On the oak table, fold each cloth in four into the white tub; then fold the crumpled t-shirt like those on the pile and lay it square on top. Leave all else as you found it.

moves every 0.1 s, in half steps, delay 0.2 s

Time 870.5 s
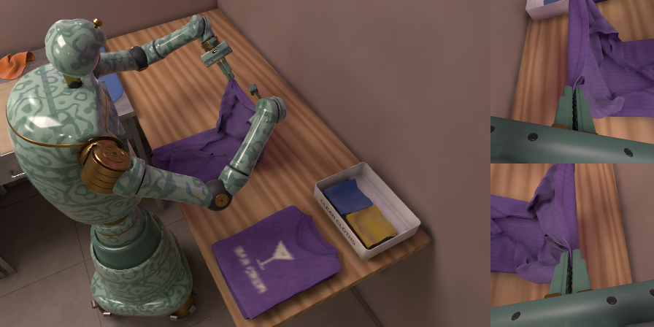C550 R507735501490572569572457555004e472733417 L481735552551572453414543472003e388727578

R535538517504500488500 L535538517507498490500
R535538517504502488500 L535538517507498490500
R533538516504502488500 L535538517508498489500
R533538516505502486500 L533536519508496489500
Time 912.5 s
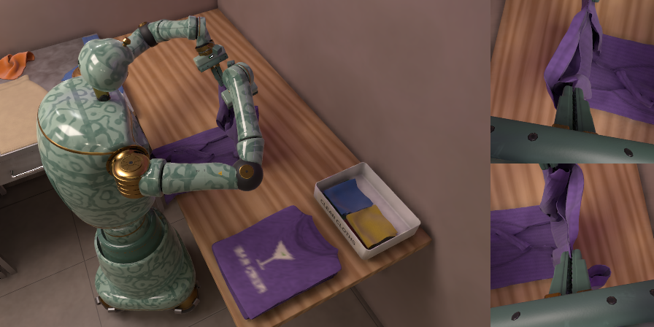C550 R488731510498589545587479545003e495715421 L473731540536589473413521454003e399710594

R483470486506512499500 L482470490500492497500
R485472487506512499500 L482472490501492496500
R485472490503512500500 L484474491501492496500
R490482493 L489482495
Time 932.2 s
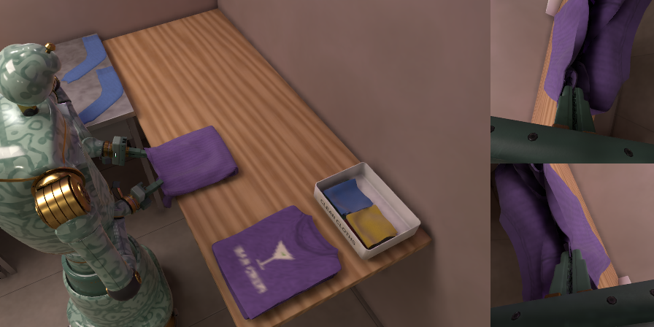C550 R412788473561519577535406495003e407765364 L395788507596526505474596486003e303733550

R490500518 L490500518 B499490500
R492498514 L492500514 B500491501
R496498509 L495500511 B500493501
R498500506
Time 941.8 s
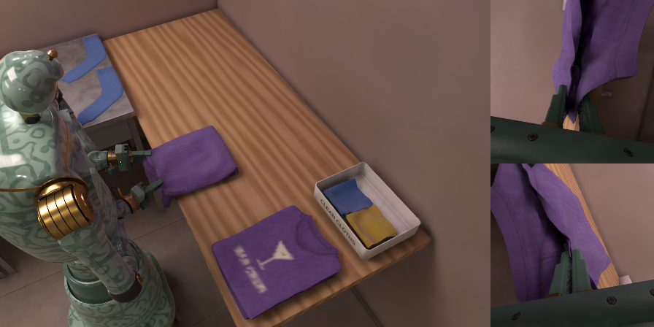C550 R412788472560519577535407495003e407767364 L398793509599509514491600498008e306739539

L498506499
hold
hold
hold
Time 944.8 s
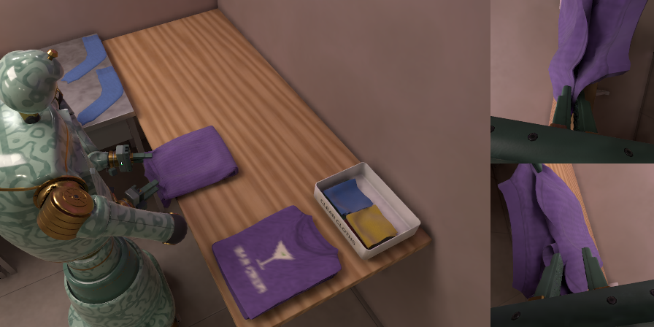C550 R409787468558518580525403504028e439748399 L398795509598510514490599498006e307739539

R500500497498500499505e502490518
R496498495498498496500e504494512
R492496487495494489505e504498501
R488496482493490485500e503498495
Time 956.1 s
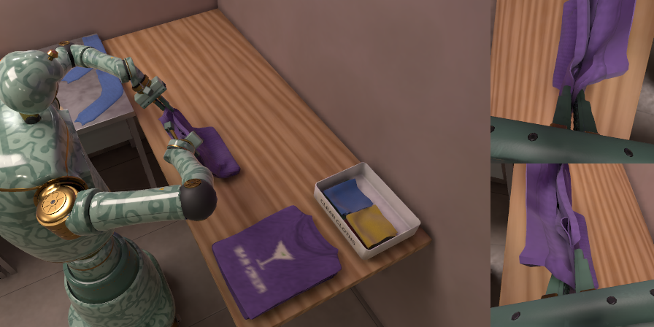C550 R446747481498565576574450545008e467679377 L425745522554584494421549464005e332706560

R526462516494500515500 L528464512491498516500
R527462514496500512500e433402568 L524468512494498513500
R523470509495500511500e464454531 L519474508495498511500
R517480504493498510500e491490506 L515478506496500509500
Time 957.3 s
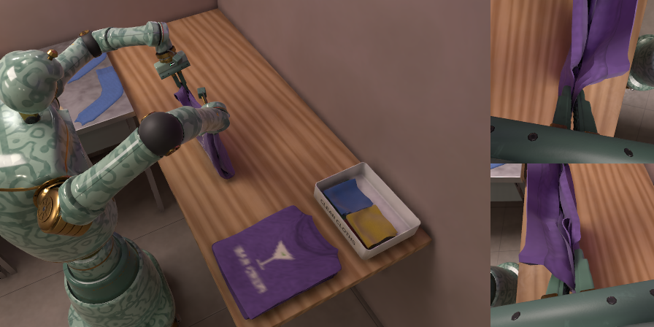C550 R461728487477572565583480552008e452647396 L440727528528594481411518457005e357695557

R515474506495500511500e504510508 L517474504495498511500
R508486503 L509486501
hold
hold
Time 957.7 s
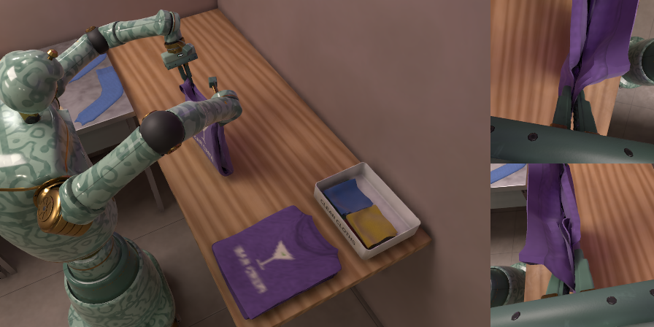C550 R466722489470573562584490553008e452648398 L444721530520595477411508456005e365690555

R498498499
hold
hold
R501498498
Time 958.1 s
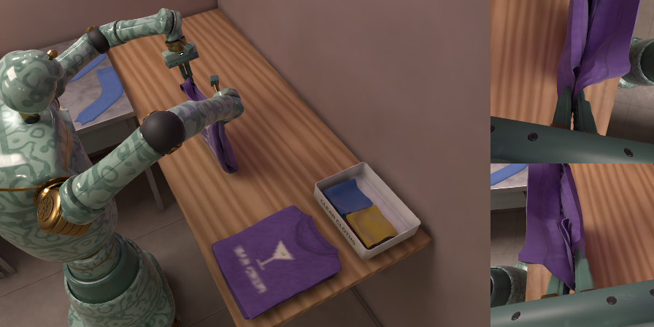C550 R466722489470573562584490553008e452648398 L445721530520595477411508456005e366690554

R500498497
hold
hold
hold
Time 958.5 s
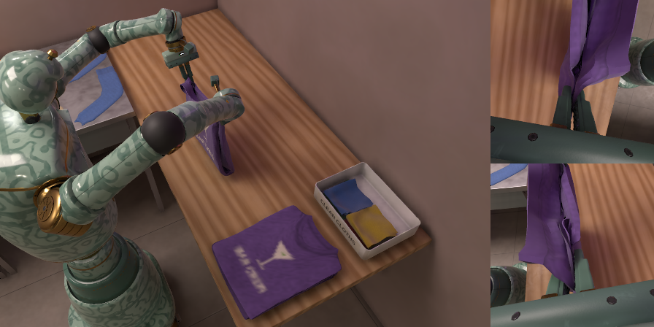C550 R466722489470573562584490553008e452648398 L445721530520595477411508456005e366690554

hold
hold
hold
hold
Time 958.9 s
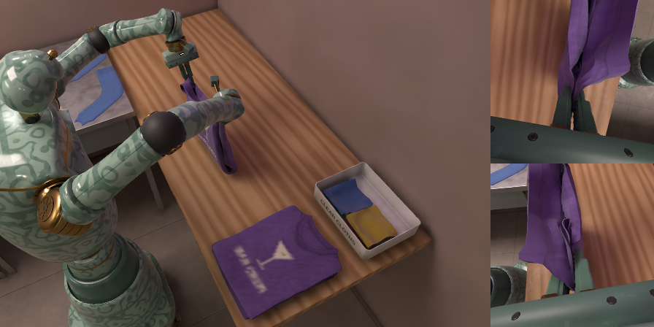C550 R466722489470573562584490553008e452648398 L445721530520595477411508456005e366690554

hold
hold
hold
hold
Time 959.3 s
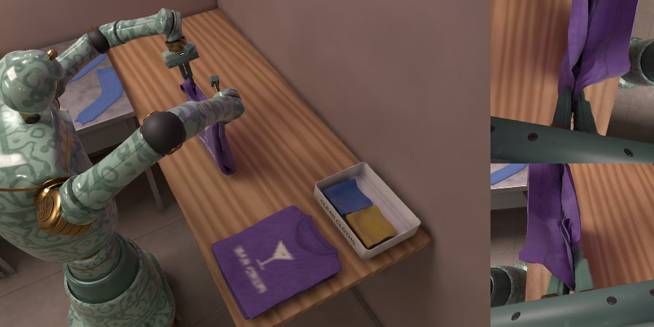C550 R466722489470573562584490553008e452648398 L445721530520595477411508456005e366690554

R502484487498500503500e505500486 L501484488498500506500
R506470475497500508500e507498476 L506470477496500509500
R510462468496500509500e506496467 L509462470496500509500
R506464467496500509500e507498469 L507464466495500507500
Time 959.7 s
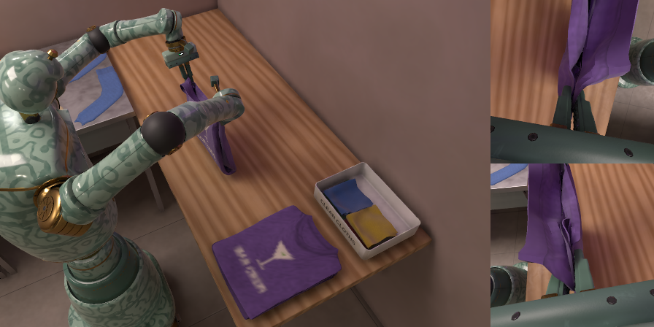C550 R466722489470573562584490553008e452648397 L445721530519595477411507456005e366689554

R500474466e508498461 L500472466497500505500
R492482463498500503500e507498456 L492482463497500505500
R490486459498500503500e506500453 L490486459
R488486458498500503500e507502451 L488486458498502503500
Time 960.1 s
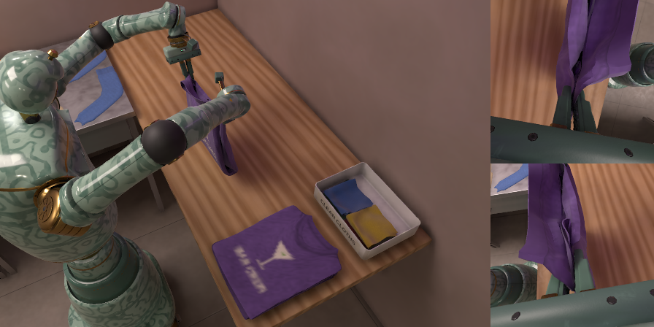C550 R468714481465572560585497553008e454647389 L446713522514596474410501456005e371683551

R488488458498500503500e507504451 L488488458499502504500
R489488460e503502453 L487488459498500503500
R486492461499498504500e504506456 L485492462498500503500
R481494465e504510456 L481494465
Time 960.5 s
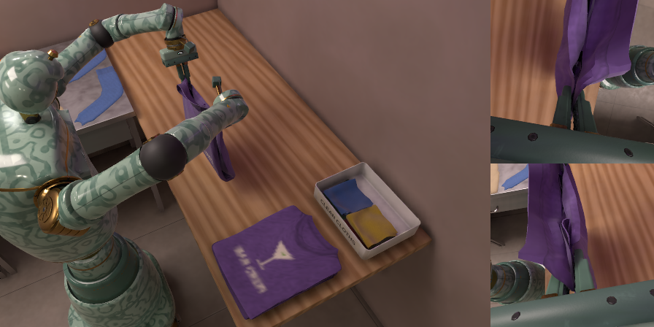C550 R466712473464573559585500553008e455648379 L444710514511596473410498456005e373681550

R480498466499500502500e504512456 L480498466
R479498468e503512458 L479498468499500502500
R479498468499500502500e501512460 L479496468
R479498468e501514460 L480496466
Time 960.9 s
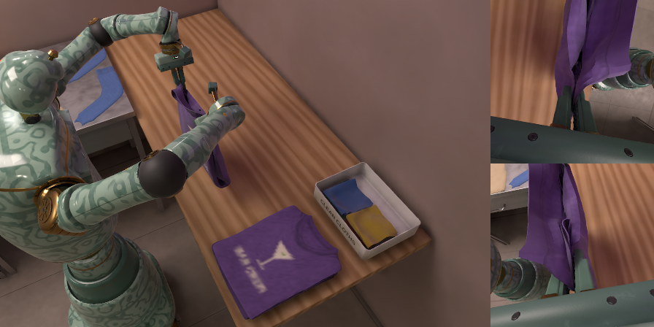C550 R463711466463572558585501553008e456649369 L441709507510595472410497456005e372680550

R480498466e500514458 L480498466499500502500
R480498466e500518461 L479498468498500503500
R480498473499498502500e500516468 L478498475
R479500481e500512476 L479500481
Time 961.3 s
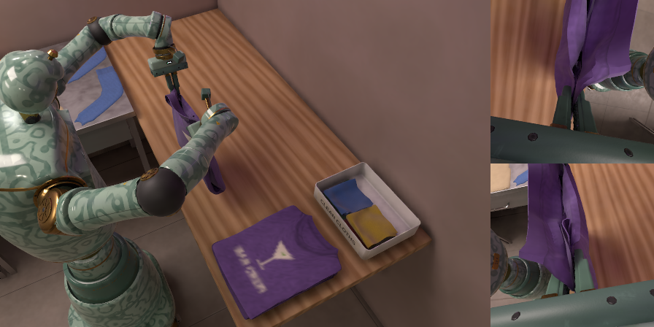C550 R458710459462572558585502553008e456652360 L437709499510595472410496456005e372678550

R481500485499500502500e499510480 L481500485499500502500
R480500483499500502500e498510479 L480500483
R480498483e498510482 L480498483
R481498485499500502500e497508481 L481498485499500502500
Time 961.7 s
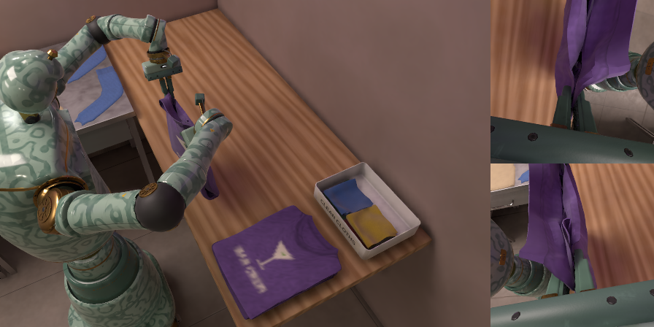C550 R454710454462572558585502553008e456655354 L433709495509595471410495456005e371678550

R481498485e498510482 L481498485
R481500485e498510482 L481500485498500503500
R488498489 L487498491
hold
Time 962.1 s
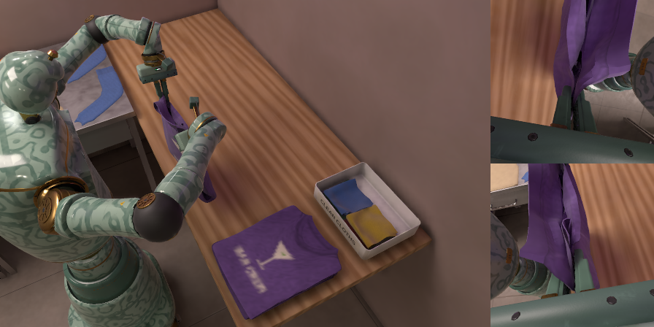C550 R451710451461572557585504553008e455657350 L429709492508595471410494456005e370677551

hold
hold
hold
hold
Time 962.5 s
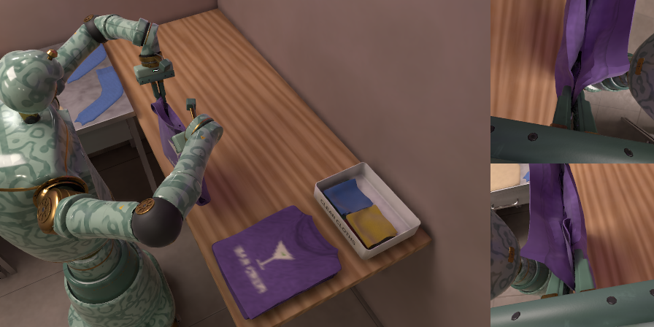C550 R449710449461572557585504553008e455657348 L427709490507595470411493456005e370677551

L500496497
R497500500
L498498499
R498498499
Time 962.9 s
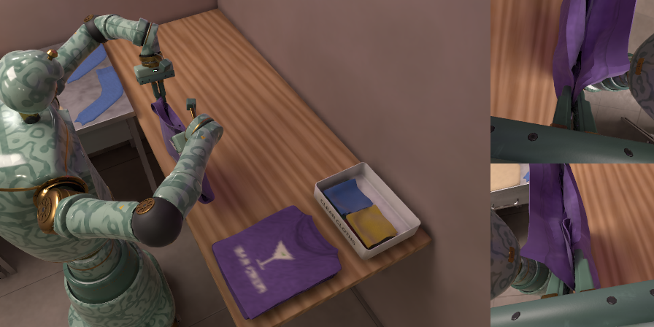C550 R449710449461572557585504553008e455657348 L427709490507595470411493456005e370677551

hold
hold
B500498500
B500493500
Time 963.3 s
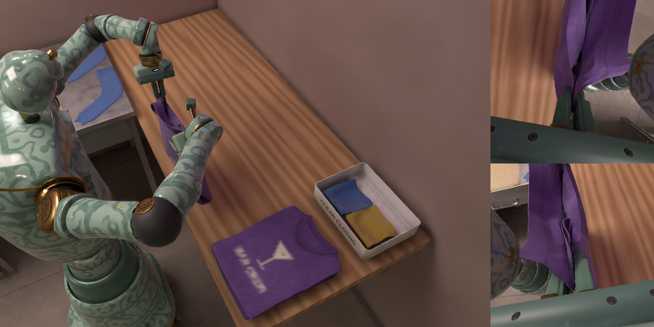C550 R449710449461572557585504553008e455657348 L427709490508595470411493456005e370677551

B501486500
B501478500
L501498496502500501500 B501471500
L501498496 B501464500
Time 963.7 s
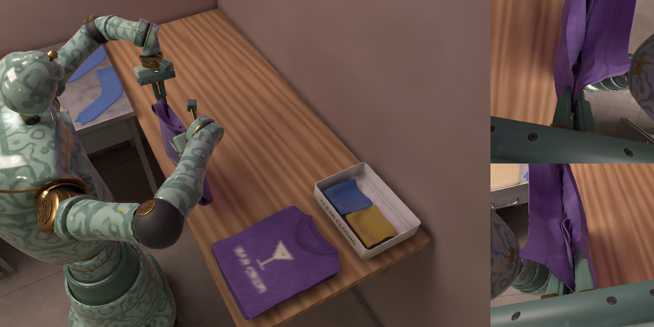C550 R450710448461572557585504553008e456657346 L428709489508595470411493456005e371677548

B502458500
B502452500
B502448500
B502443500
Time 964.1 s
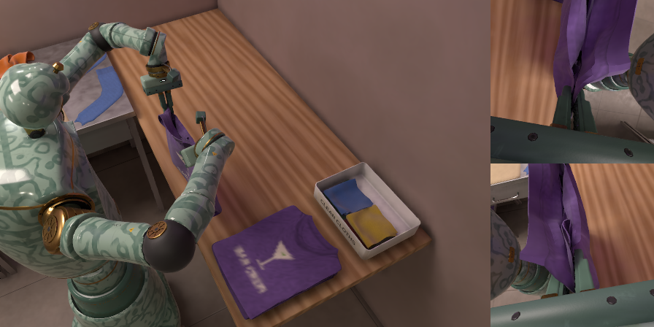C550 R458710435461572557585504553008e464657333 L436709475508595471411493456005e379677535

B502442500
B503439500
B503439500
B503438500
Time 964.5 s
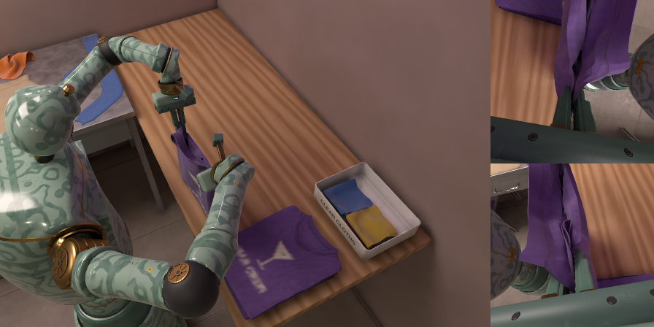C550 R468710417461572557585504553008e475657313 L446709458507595471411493456005e391677515

B502440500
B502443500
B502446500
B502449500
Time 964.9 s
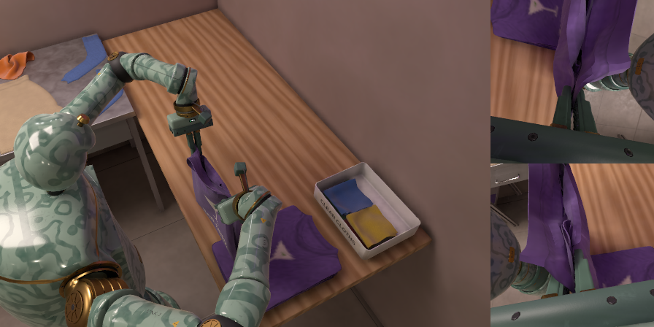C550 R482710395461572557585504553008e489657291 L460709435507595471411493456005e404677493

B502455500
B502460500
B501467500
B501474500
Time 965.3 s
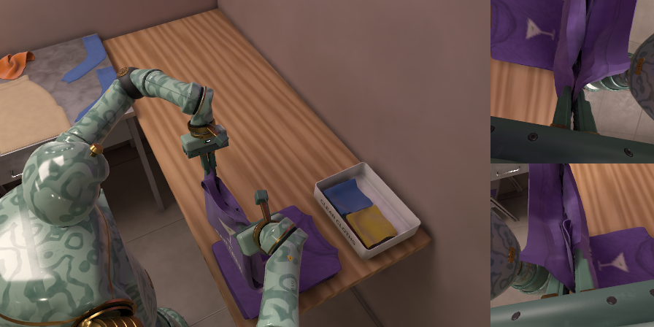C550 R494710373461572557585504553008e499657272 L472709414507595471411493456005e415677475

B501482500
B501489500
hold
hold
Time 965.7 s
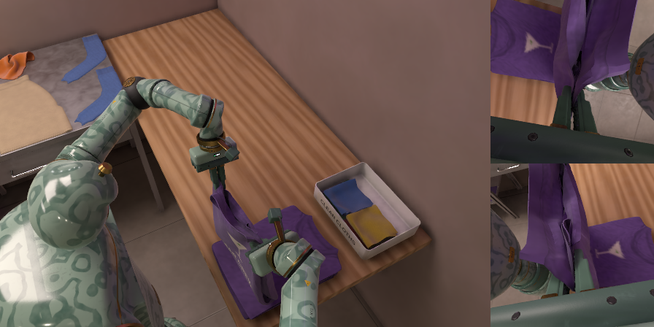C550 R499710364461572557585504553008e505657262 L478709405507595471411493456005e421677465

hold
hold
hold
hold
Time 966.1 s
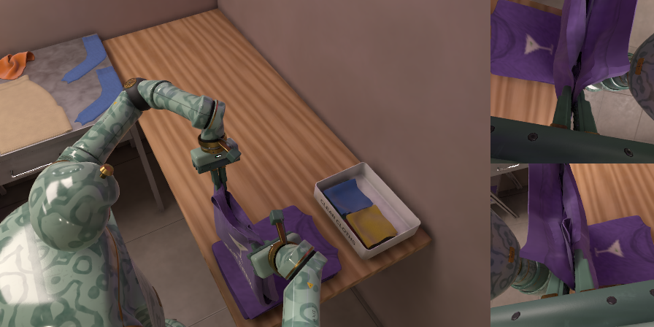C550 R500710363461572557585504553008e506657261 L478709404507595471411493456005e421677464

hold
hold
hold
hold
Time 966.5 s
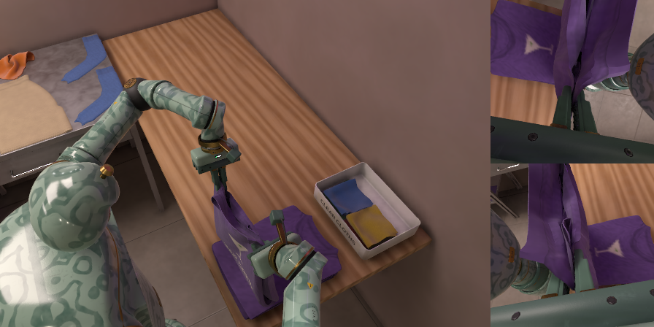C550 R500710363461572557585504553008e506657261 L479709404507595471411493456005e421677464

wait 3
R490500493500502500500 L493500495500502500500
R481502489 L486500492499504502500
R476504486499504502500 L482500490
R478504487 L482500490499504502500
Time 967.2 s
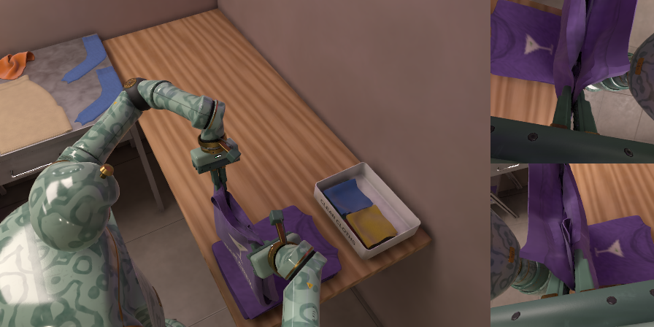C550 R500710363461572557585504553008e506657261 L478709403507595471411493456005e421677464

R479504488500504503500 L484502489499504502500
R478504487500504503500e495510482 L484502489499504502500
R478502487499504502500e497512481 L482500490499504502500
R478502487e497512483 L482500490499504502500
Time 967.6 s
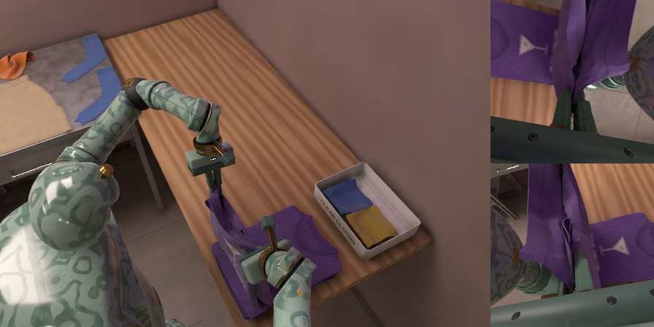C550 R495711360462572558586505550008e504657257 L475709401506595470409493459005e420677465

R481504489499502502500 L486502492499504502500
R486506492 L490504493
R487508494500502500500 L492504494500502500500
R489508492500504500500e498510489 L492504494500502500500
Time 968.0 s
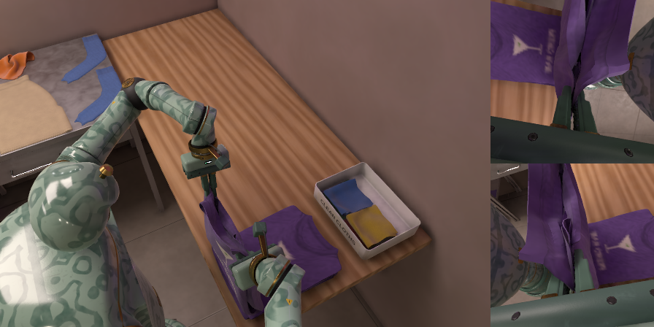C550 R491712357463572559587506548008e503660254 L472710399504595469408492461005e420677465

R487508491e499514487 L489504495
R486506492500502500500e500512490 L490504493499504502500
R487506494500502500500e499508492 L492506494
R489508495 L491506496
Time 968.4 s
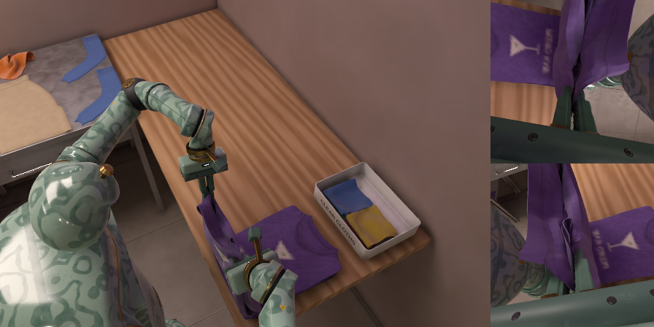C550 R488714356464572559588506547008e503661252 L470711398504595469408492462005e419678465

R492508494 L492506497500502500500
R495508497 L495506497
R497508498 L497508498
R497510498 L498510499
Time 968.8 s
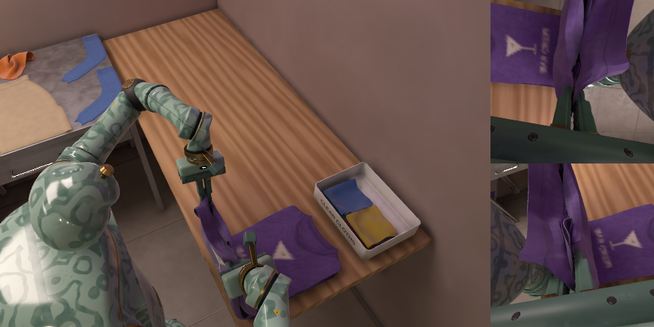C550 R486716355464572560589506546008e503663250 L469712397503595469407491464005e419679465

R497508498 L498508499
R497508498 L497506498
L496504499
R498500499500502500500
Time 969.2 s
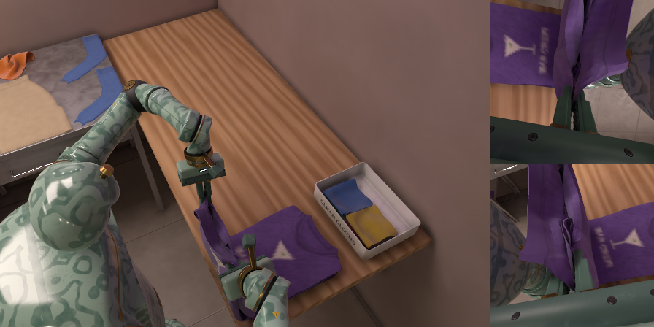C550 R486718354464572560589506546008e503663250 L468714397503595469407492464005e419680466

hold
hold
R500500500
hold
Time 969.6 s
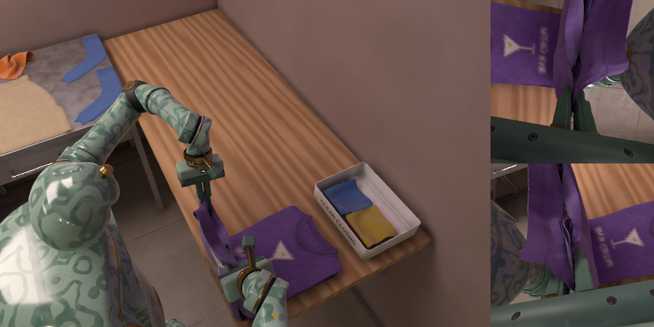C550 R485718354465572560589506545008e503664250 L468715397503595469407492464005e419680466

hold
R495498504 L494498501
R489498505 L490498503
R489498505 L489498505
R489498505 L491498506
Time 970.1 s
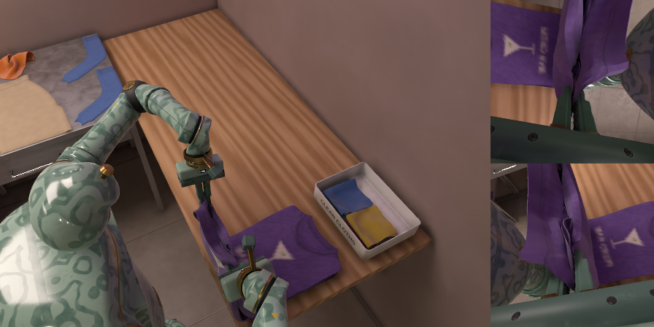C550 R485718354465572560589506545008e503663250 L468715397503595469407492465005e419680466

R493500503 L495500504
R497502500 L497504500
R500504500 L498506499
R500504500 L498506499
